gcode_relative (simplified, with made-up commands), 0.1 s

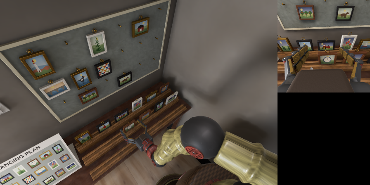R 602 81 187, 96 -2 -26, -1 -100 1, 116. Base. Camera 257 293 1037, 49 -39 -78, -62 -79 1

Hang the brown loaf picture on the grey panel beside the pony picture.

G91 G1 X-2.5 Y-4.8 Z-11.7
